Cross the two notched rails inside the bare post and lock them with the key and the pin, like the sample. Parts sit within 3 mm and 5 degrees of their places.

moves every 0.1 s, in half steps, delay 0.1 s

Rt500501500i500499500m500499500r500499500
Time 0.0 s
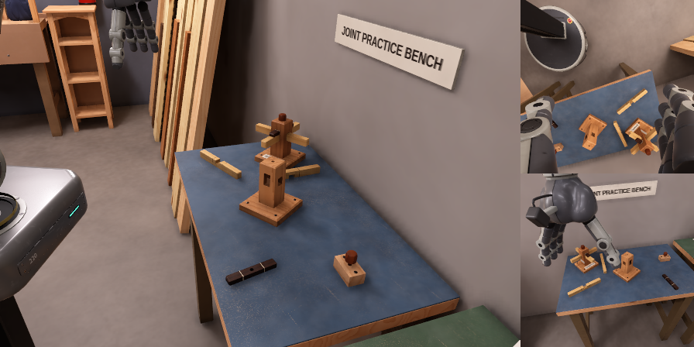C530 R421557502500600500509500600152t500408676i530590678m500590678r470590678e412478404

R502502501t500509500i500491500m500491500r500491500
R506506507t500512500i500488500m500488500r500488500
R512514513t500511499i500489499m500489499r500489499
R518522522t500508499i500490499m500490499r500490499
R524530529500502500500t500507500i500489500m500489500r500489500
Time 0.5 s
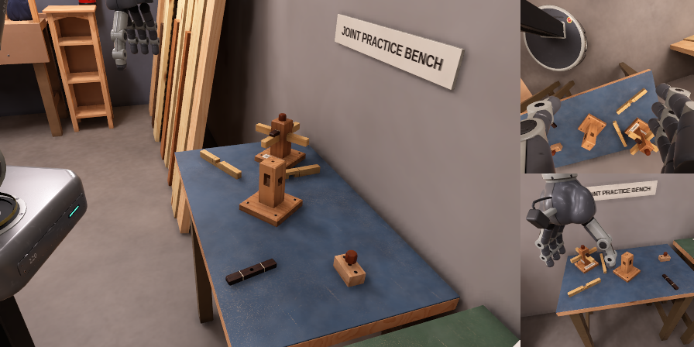C530 R422558503500600500509500600136t500419676i530578678m500578678r470578678e414479405

R530542533500506500500t500506500i500488500m500488500r500488500
R533550539502510499500t500507500i500488500m500488500r500488500
R533554539502512499500t500507500i500488500m500488500r500488500
R533554539502514499500t500508499i500488500m500488500r500488500
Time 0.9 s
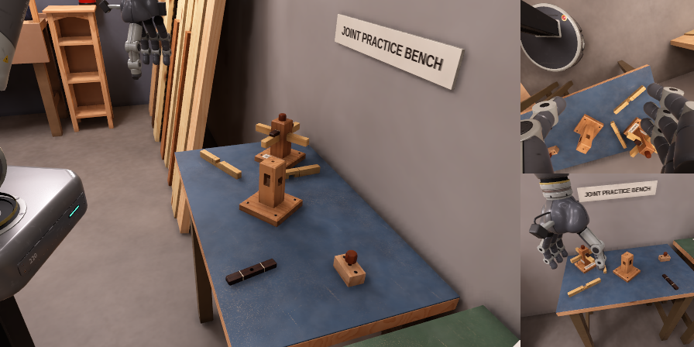C530 R429569512500600500514500599112t500427676i530563678m500563678r470563678e421486416

R531556537500518500500t500509499i500488500m500488500r500488500
R531556537502520499500t500510499i500488500m500488500r500488500
R530556535502520499500t500510500i500488500m500488500r500488500
R530556533502520499500t500511500i500488500m500488500r500488500
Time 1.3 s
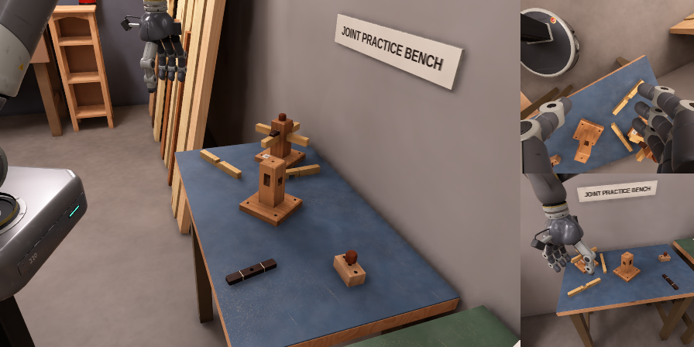C530 R436581520500600499528501596088t500437676i530549678m500549678r470549678e426495426

R530558533502522499500t500511500i500488500m500488500r500488500
R528560536502522499500t500511500i500488500m500488500r500488500
R528558534502522499500t500512500i500489500m500489500r500489500
R529558531502522499500t500512500i500495500m500495500r500495500
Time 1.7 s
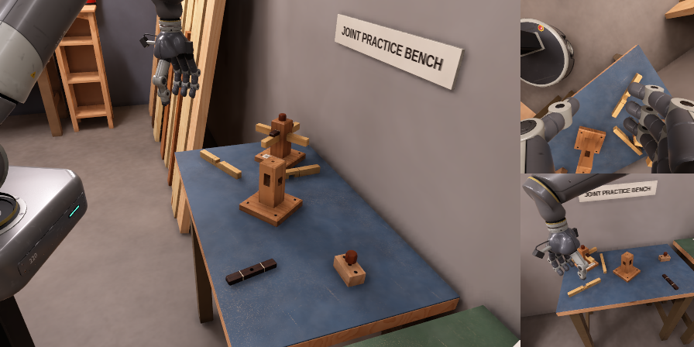C530 R442593527500600499542501591066t500447676i530536678m500536678r470536678e429502432

R527560532502520499500t500512500i500496500m500496500r500496500
R527560532501520498500t500512500
R525560531501522498500t500512500i500498500m500498500r500498500
R524560529502520499500t500503499i500497499m500497499r500497499
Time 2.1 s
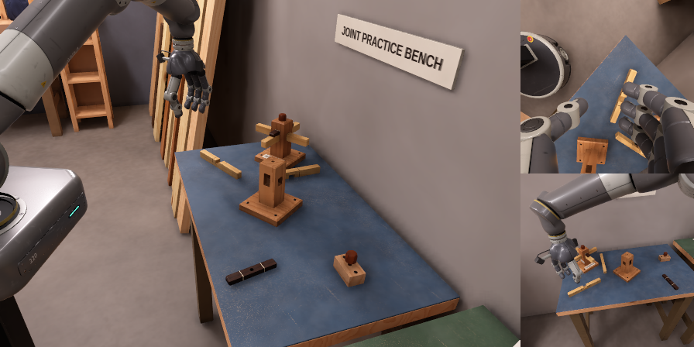C530 R449606535500600499556501583046t500460676i530530678m500530678r470530678e431512441

R526562528502518499500t500511497i500493498m500493498r500493498
R524562529502518499500t500502500i500499500m500499500r500499500
R522564529502518499500t500509499i500497500m500497500r500497500
R519560526502514499500t500500501i500503501m500503501r500503501
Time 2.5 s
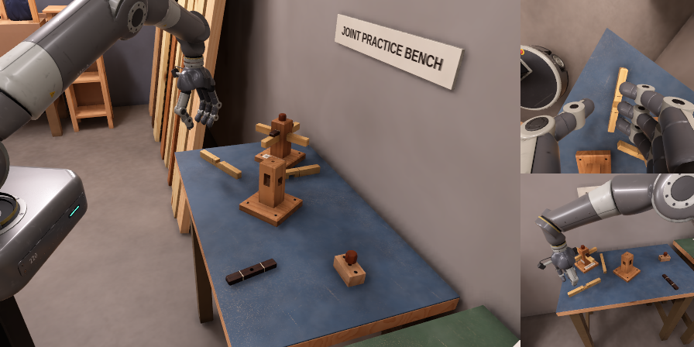C530 R455622542500600499569501572032t500470675i530526677m500526677r470526677e433529450

R520558519502510499500t500499501
R515552517502506499500
R510546514
R506536509500502500500
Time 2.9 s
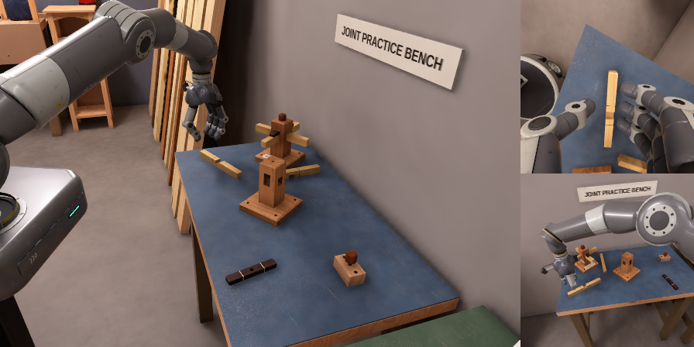C530 R458633546500600500574501567034t500470675i530527678m500527678r470527678e433538454

R505528505
R505520503
R502514501501500498500
hold
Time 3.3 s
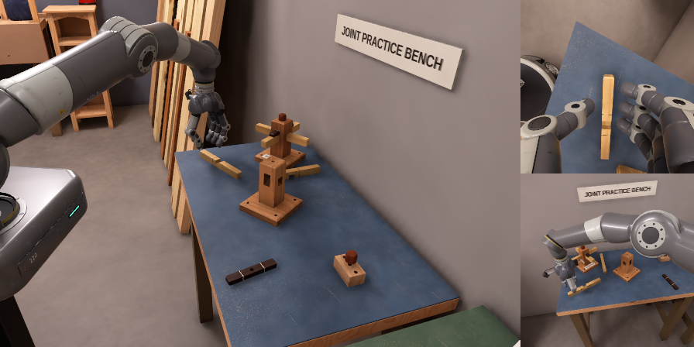C530 R460640548499600499575501566035t500470676i530528678m500528678r470528678e433545456

hold
hold
hold
R498514501
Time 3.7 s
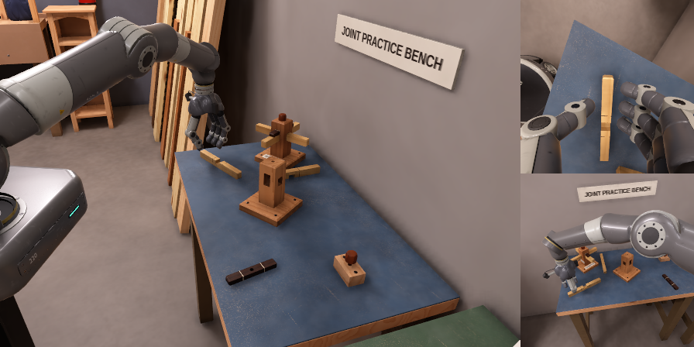C530 R460641548500600500575500566035t500469676i530528678m500528678r470528678e433545456

R498530501501498502500
R498536501
R500534500
R499530498t500503499i500499500m500499500r500499500
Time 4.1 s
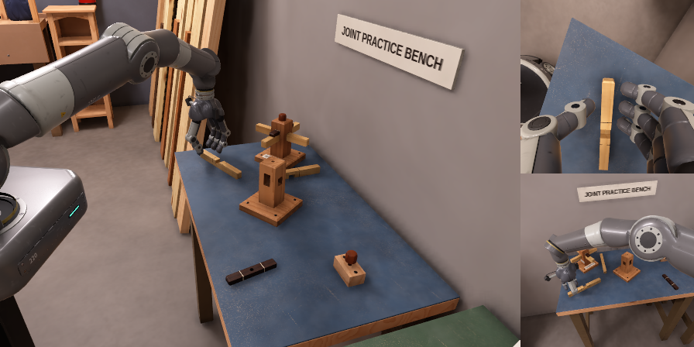C530 R459647548499600500574501567035t500469676i530528678m500528678r470528678e433550457

R500522500t500503500i500497500m500497500r500497500
R500514500t500504499i500498500m500498500r500498500
R500510500t500511497i500494499m500494499r500494499
Rt500502500i500499500m500499500r500499500
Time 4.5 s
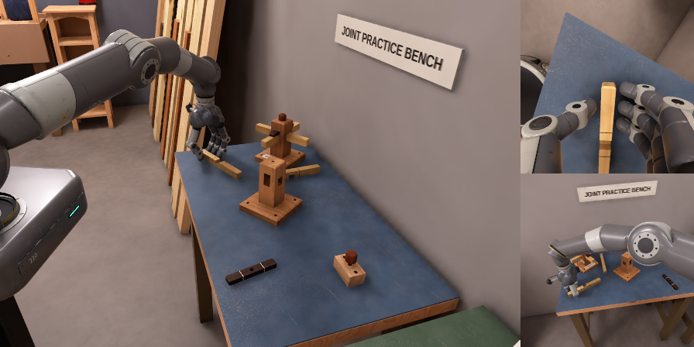C530 R459652548499600500574501567030t500472675i530526678m500526678r470526678e433552458

Rt500507498i500496499m500496499r500496499
Rt500499501i500500501m500500501r500500501
Rt500506498i500496499m500496499r500496499
Rt500501502i500495501m500495501r500495501
Ri500496501m500496501r500496501
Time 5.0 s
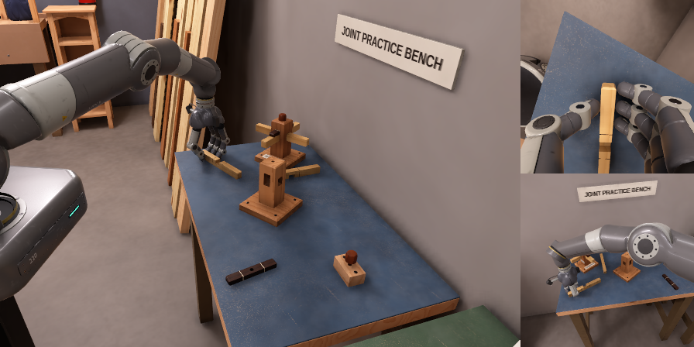C530 R459652548499600500574500567021t500478674i530523678m500523678r470523678e433552458

Rt500495502i500502501m500501501r500497501
Rt500505498i500499499m500498499r500498499
Rt500514494i500494497m500494497r500495497
Rt500521491i500489496m500490496r500491496
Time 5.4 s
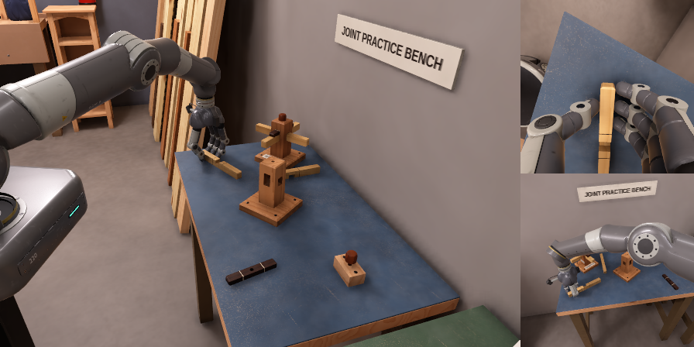C530 R459652548499600500574500567018t500478675i530520678m500520678r470519678e433552458

Rm500490496r500490496
Rt500518493i500488496m500489496r500488496
hold
hold
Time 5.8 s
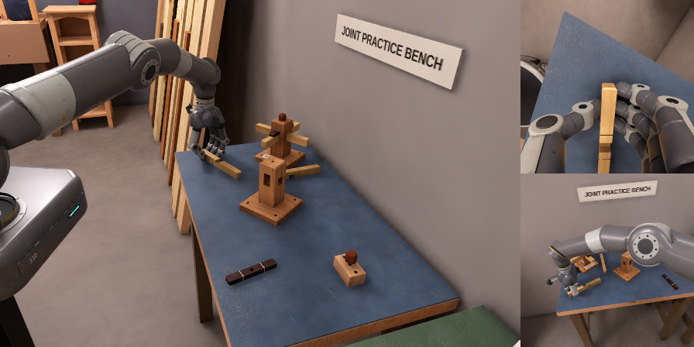C530 R459652548499600500574501567014t500481674i530519677m500519677r470519677e433552458

R500486500m500489496r500489496
R501470496
R502452483
R504438468501496498500e521422469
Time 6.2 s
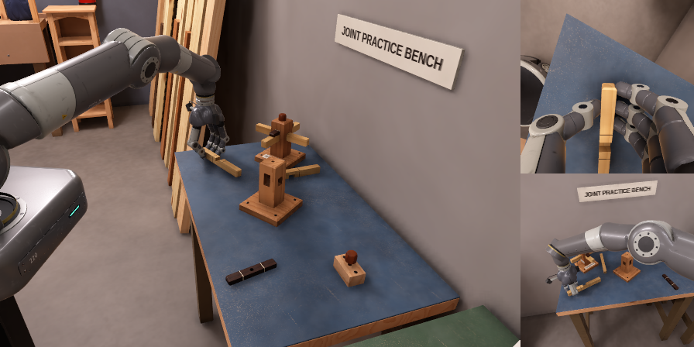C530 R459648547499600500574500567014t500481674i530519677m500519677r470518677e434546456

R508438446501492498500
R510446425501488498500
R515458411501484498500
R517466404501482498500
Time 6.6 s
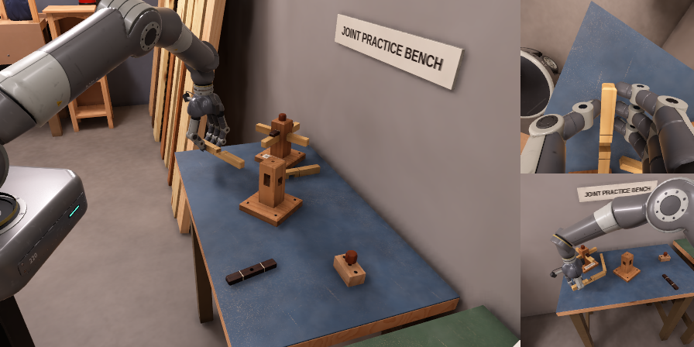C530 R462636534502600502569497572014t500481674i530519677m500519677r470518677e440523443

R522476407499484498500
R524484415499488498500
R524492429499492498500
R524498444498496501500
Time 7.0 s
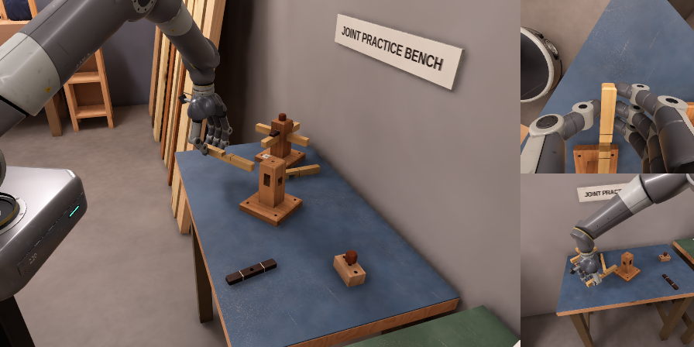C530 R467631514504600504560494579003t500487672i530514676m500514676r470514676e443509429

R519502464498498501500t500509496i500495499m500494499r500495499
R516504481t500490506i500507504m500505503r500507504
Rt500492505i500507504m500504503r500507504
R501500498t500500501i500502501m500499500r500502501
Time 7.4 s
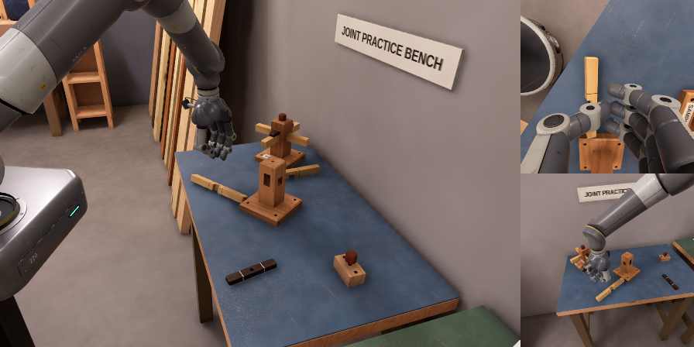C530 R470631508504600504559494580000t500493671i530509674m500513676r470508674e445507426

Rt500494503i500502502m500500501r500502502
Ri500501501r500501501
Rt500490502i500506501m500505501r500506501
Rt500485501i500513500m500513500r500513500
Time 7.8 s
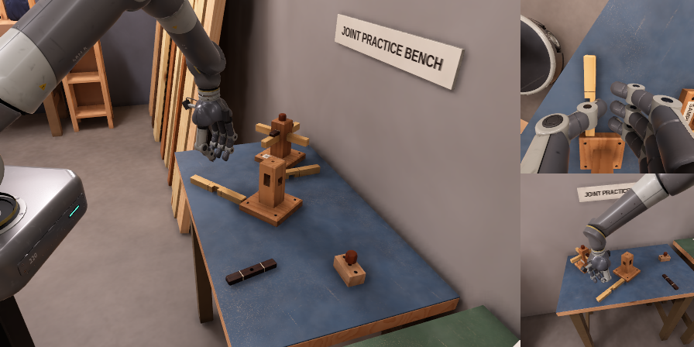C530 R470631507504600504559495580006t500485675i530514678m500515678r470514678e445507426

Rt500478500i500521500m500518500r500521500
Rt500474500i500523500m500523500r500523500
Rt500471500i500526500m500526500r500522501
Rt500471500i500526501m500529500r500526501
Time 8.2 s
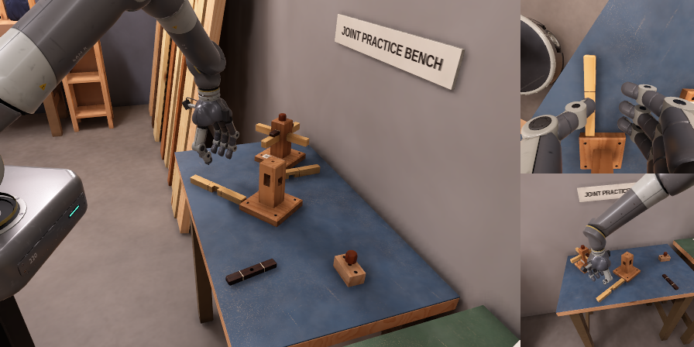C530 R470631507504600503559495580049t500462676i530536678m500535678r470535678e445508426

R500500500t500472500i500530500m500530500r500531500
Rt500470500i500529500m500528500r500528499
Rt500470500i500529499m500528500r500530499
Rt500473499i500520500m500520500r500521500
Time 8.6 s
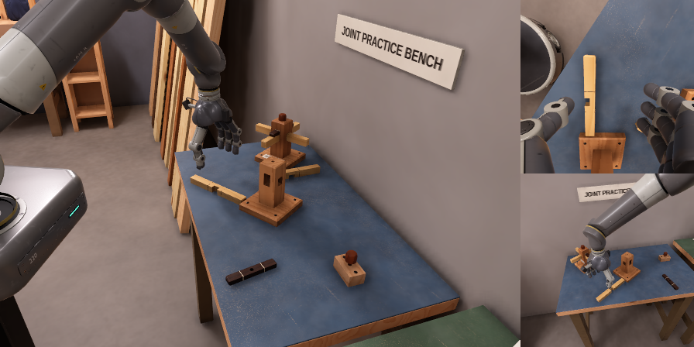C530 R470631507504600503559495580118t500429677i530571679m500571679r470569679e445508426

Rt500484499
Ri500507499m500507499r500508499
Rt500497499
R499498498t500503500i500497500m500496500r500497500
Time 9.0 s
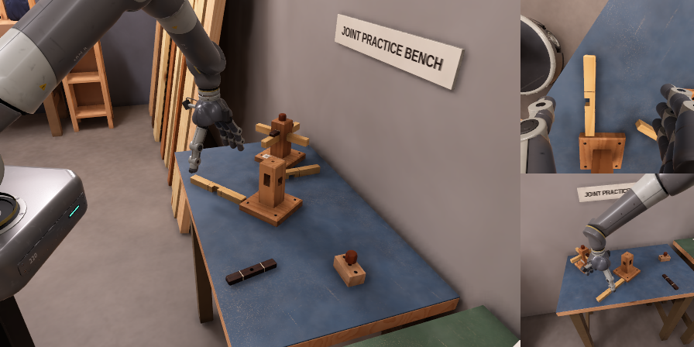C530 R470631507504600503559495580152t500409676i530588678m500589678r470589678e445508426

R496498486t500505500i500495500m500495500r500495500
R490498472i500495500m500495500r500495500
R481500447499500502500t500504500i500496500m500496500r500496500
R476506426t500503500i500497500r500496500
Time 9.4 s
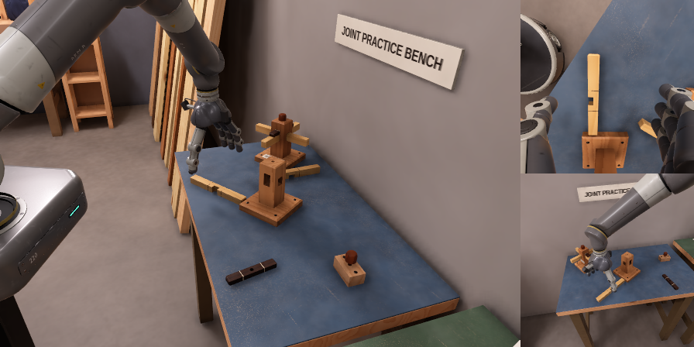C530 R469631503504600503559495580147t500413676i530584678m500584678r470584678e444504422

R473516416497500505500t500503500
R473524416495502505500t500504501i500498500m500498500
R480530433495502504500t500501500i500500499m500499500
R483532453497500503500t500503501i500498500m500498500r500498500
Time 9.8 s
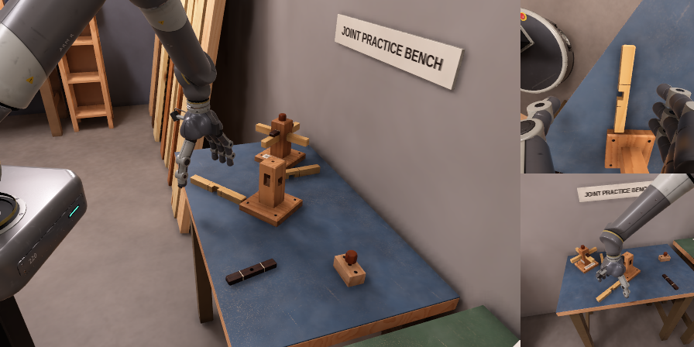C530 R463635485501600501560498580139t500417677i530580679m500580679r470580679e443498415

R490528472t500510502i500495501m500495501r500494501
R496520486t500500499i500501500m500501500r500501500
R499510496
Rt500495498m500503499
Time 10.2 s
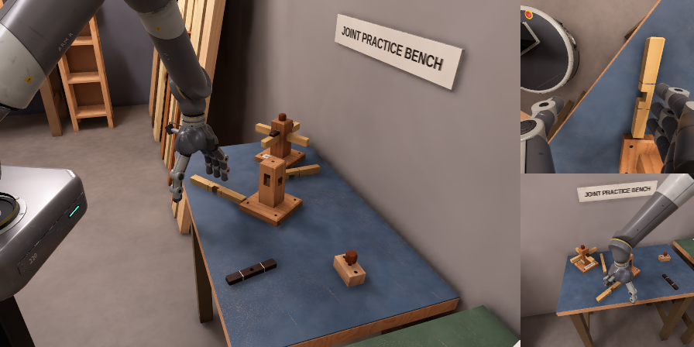C530 R461641480500600500560500580133t500421677i530578679m500578679r470578679e444499415

hold
hold
R500512500
R502524499498500501500
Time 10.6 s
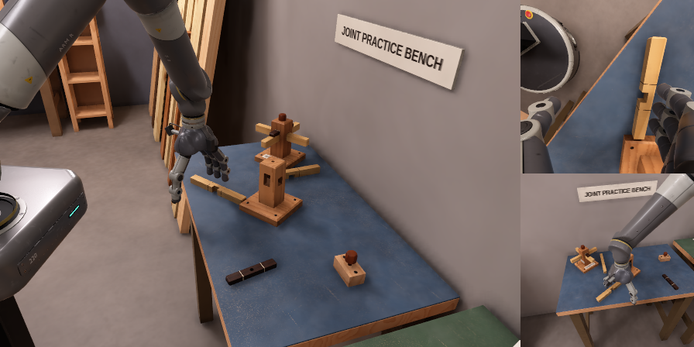C530 R461641480500600500560500580139t500418676i530580678m500580678r470580679e444499415

R502528499
R500526500
R498522501
R500516500
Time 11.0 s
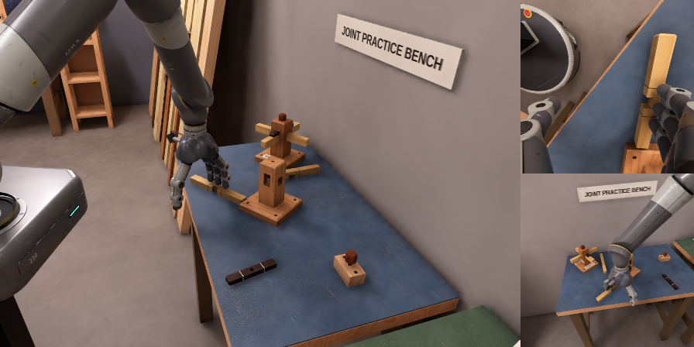C530 R461648480500600499560501580139t500418676i530580678m500580678r470580679e446503418

R500510500
R499510498
R503508503i500499500r500499500
R506508507
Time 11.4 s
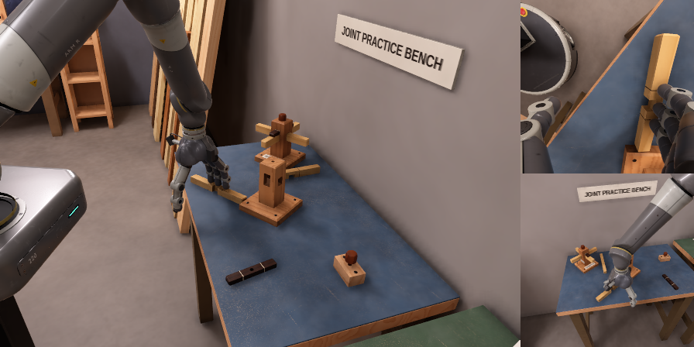C530 R462648480501600501560498580139t500418676i530581678m500581678r470581678e446503419

R506506509
R506506507
R506506507
R508506508
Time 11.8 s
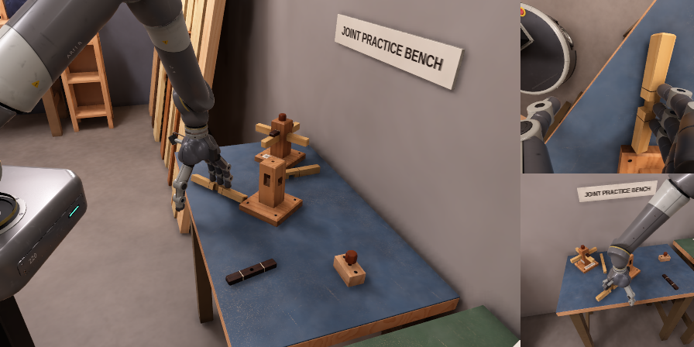C530 R463648482501600501560499580140t500417676i530581678m500581678r470581678e446504419

R509508510i500499501
R506506509m500499501r500499500
R506504509
R506504509
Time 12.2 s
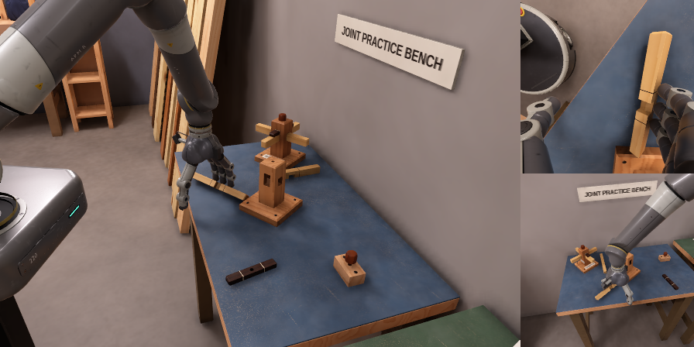C530 R465649484501600500560500580140t500417676i530581678m500581678r470581678e448506421

R509504510
R509502512
R510500514
R510498514
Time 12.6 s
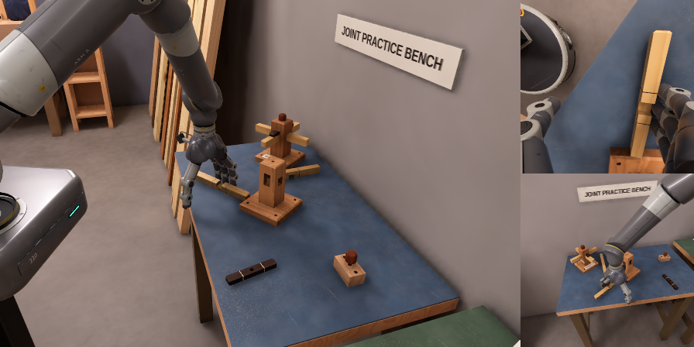C530 R467650487500600499560501580139t500417676i530580678m500580679r470580678e449509422

R508498512m500500499
R507494511i500500499
R504482507
R502470501m500501500
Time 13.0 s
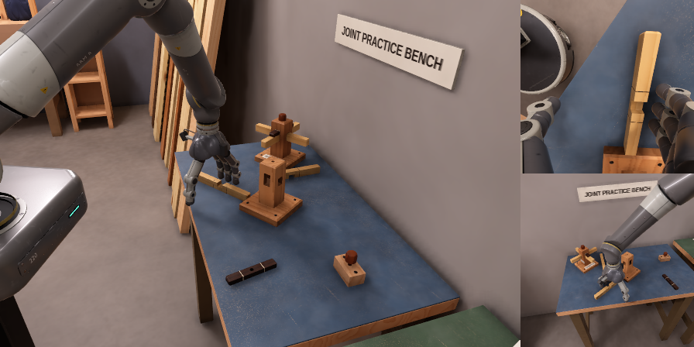C530 R469648490500600499560501580139t500417676i530580678m500580678r470580678e449509423

R499462498i500501500
R496462493
R493468489
R493476489
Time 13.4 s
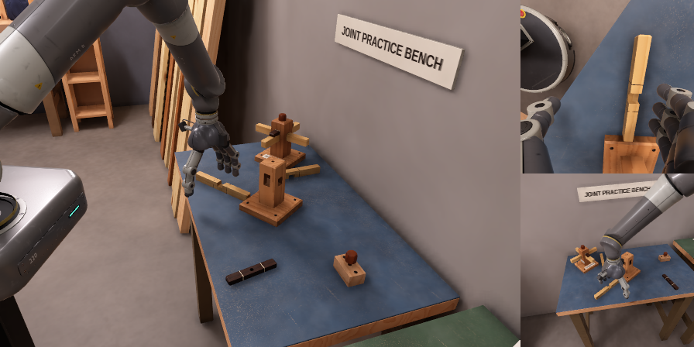C530 R468641489500600499560500580140t500417676i530581678m500581678r470580678e447505420

R496488495
hold
hold
hold
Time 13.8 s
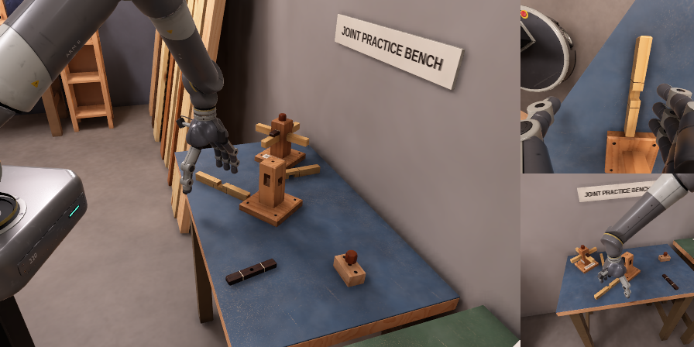C530 R468639488500600499560500580140t500417676i530581678m500581678r470580678e446503418

R498498501t500505500i500495500m500496500r500495500
R499498502t500512500i500488500m500488500r500487500
R498498507t500512500i500488500m500488500
R498498509t500509500i500488500m500488500r500488500
R497496513t500505500i500488500m500488500r500487500
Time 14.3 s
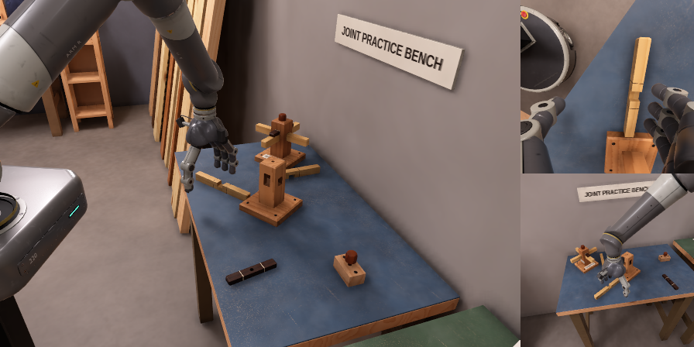C530 R467638488500600499560501580121t500426676i530571678m500571678r470570678e446503419

R496496516t500504500i500487500m500488500r500487500
R495498518t500506500i500488500m500488500r500487500
R495498520t500508500i500488500m500488500r500488500
R494498524t500510500i500488500m500488500r500488500
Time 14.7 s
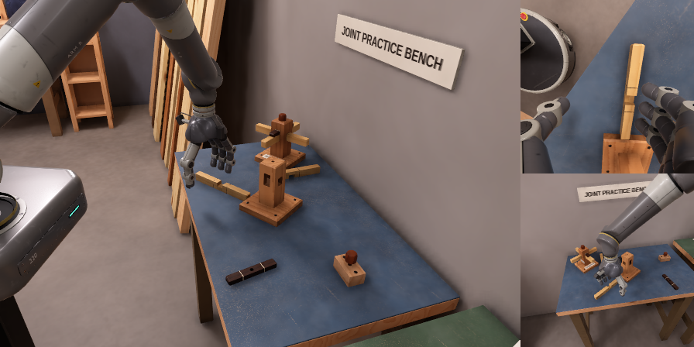C530 R466638492500600499560501580099t500433676i530555678m500556678r470554678e445504421

R493500527t500510500i500488500m500488500r500488500
R491502529t500511500i500488500m500488500r500488500
R492500531t500511500i500488500m500488500r500488500
R493502529502500499500t500510500i500488500m500488500r500488500
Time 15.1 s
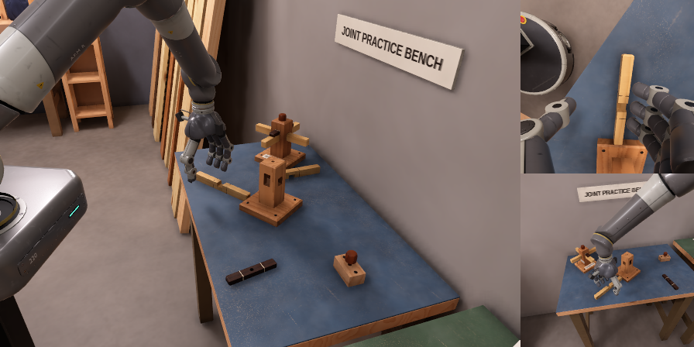C530 R464638499500600499560501580074t500444676i530541678m500542678r470539678e445507425

R493504527t500511500i500489500m500489500r500495500
R494504524t500512500i500495500m500495500r500495500
R494504522t500512500i500496500m500496500r500497500
R495506520t500512500
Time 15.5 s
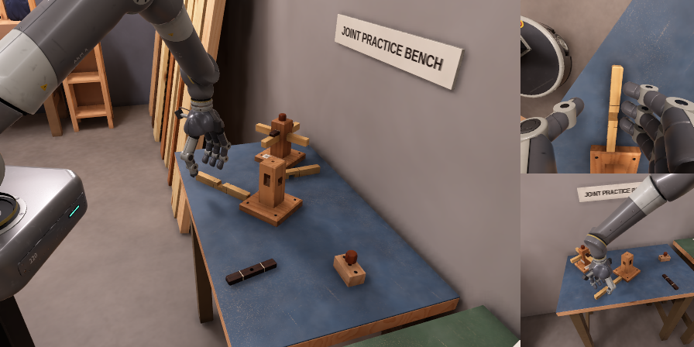C530 R463639505500600500560500580051t500456676i530530678m500531678r470531678e444510429

R494508516t500501499i500499500m500499500r500499500
R495508514t500506498i500496499m500496499r500496499e506514507
R497508511t500504500i500500501m500499500r500499500
R500508508i500500501
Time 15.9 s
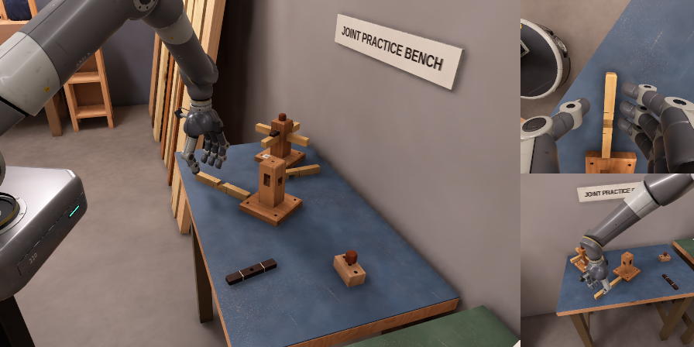C530 R462640508500600500560500580043t500462676i530528678m500529678r470529678e445512431

R500506506t500504501
R499506502t500503499i500498499m500499500r500499500
R500506500t500509497i500495498m500495499r500495499
R500506500t500502500i500500499m500501500r500501500
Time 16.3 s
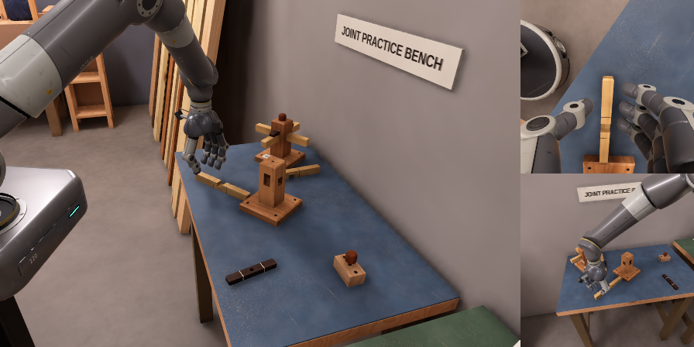C530 R462642510500600500560500580036t500468676i530527678m500528678r470527678e445514432

Ri500502500
Ri500503501
hold
hold
R500512500
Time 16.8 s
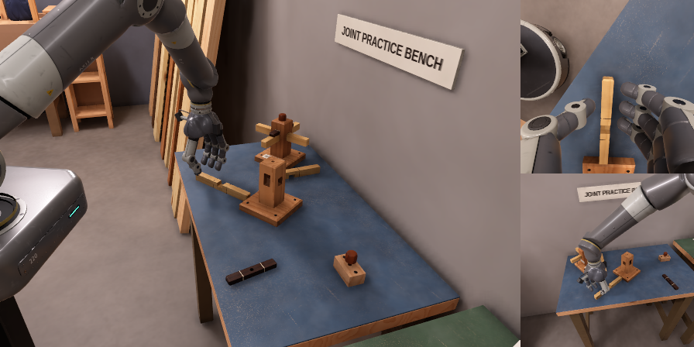C530 R462642510500600500560500580036t500470676i530528678m500529678r470528678e445514432

R500526500
R499530498
R498528499t500502500i500498500m500498500r500498500
R498524499t500503499m500499500r500499500
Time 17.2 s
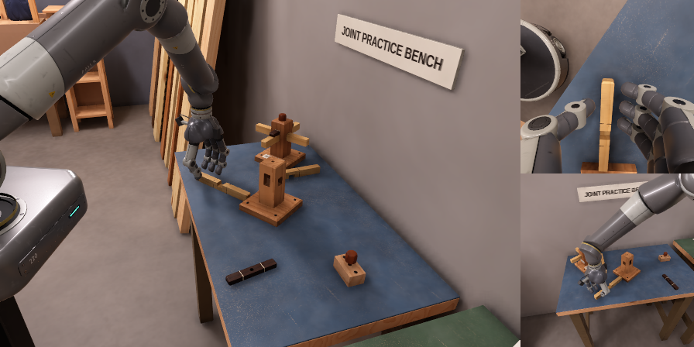C530 R462648510500600500560500580036t500470676i530529678m500529678r470528678e446518434

R500520500t500503500i500497500m500497500r500498500
R500514500t500504499m500499500
R500508500t500510497i500495498m500495499r500495499
Rt500501500i500499500m500499500r500500501
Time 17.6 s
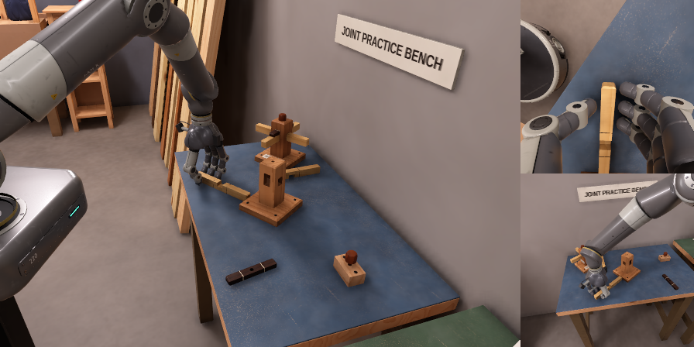C530 R462652510500600500560500580030t500473675i530526678m500527678r470526678e446520435

Rt500506498i500496499m500496499r500497499
Rt500499502i500499501m500498501r500499501
Rt500507502i500491501m500490501r500490501
Rt500501500i500499500m500499500r500499500
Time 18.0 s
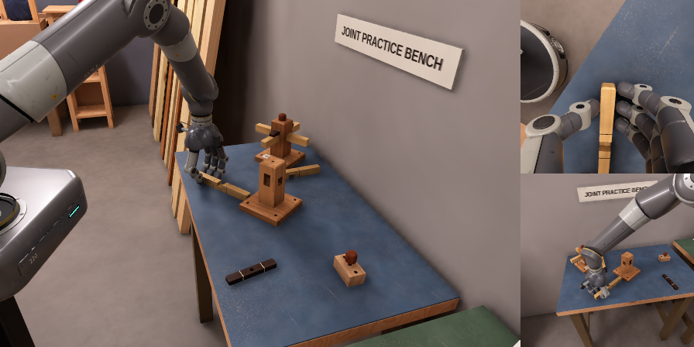C530 R462652510500600500560500580021t500478675i530522678m500522678r470523678e446520435

Rt500511496i500494498m500494498r500493498
Rt500519492i500490496m500491496r500491496
Rt500521491i500488496m500489496r500489496
Rt500519492
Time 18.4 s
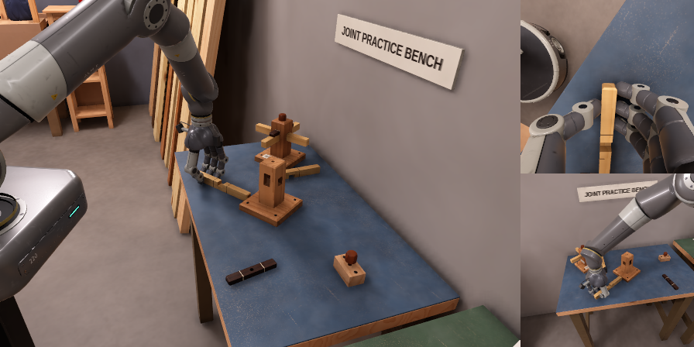C530 R462652510500600500560500580015t500482674i530520677m500520677r470520677e446520435

Ri500488496m500489496r500489496
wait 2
R500484500
R502464499
R508436498501500498500
R516418498503502495500
